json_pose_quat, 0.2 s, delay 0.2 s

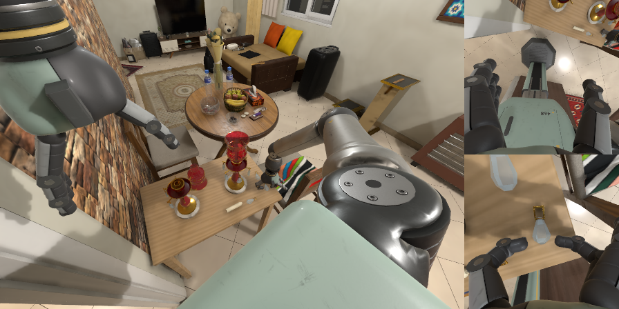R 389 -528 13, -1 0 -100, -53 -85 1, 37, tips 0 -29 128, 23 101 130, 0 26 130, -23 102 129. L 335 -28 671, 0 0 -100, 0 -100 0, 126, tips 0 76 145, 23 -74 147, 0 -74 147, -23 -74 147. Base. Camera 115 -53 862, 52 -42 -74, -63 -78 0
{"right": {"position": [0.389, -0.528, 0.013], "rotation": [0.004, 0.962, -0.274, -0.005], "gripper": 0.037, "thumb": [0.000, -0.029, 0.128], "index": [0.023, 0.101, 0.130], "middle": [0.000, 0.026, 0.130], "ring": [-0.023, 0.102, 0.129]}, "left": {"position": [0.335, -0.028, 0.671], "rotation": [0.001, -1.000, 0.000, 0.001], "gripper": 0.126, "thumb": [0.000, 0.076, 0.145], "index": [0.023, -0.074, 0.147], "middle": [0.000, -0.074, 0.147], "ring": [-0.023, -0.074, 0.147]}, "base": [0.000, 0.000, 0.000]}

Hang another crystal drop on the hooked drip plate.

{"right": {"position": [0.389, -0.529, 0.000], "gripper": 0.039, "thumb": [0.000, -0.028, 0.128], "index": [0.023, 0.103, 0.129], "middle": [0.000, 0.027, 0.130], "ring": [-0.023, 0.103, 0.129]}, "left": {"position": [0.336, -0.028, 0.671], "rotation": [0.001, -1.000, 0.000, 0.002]}}
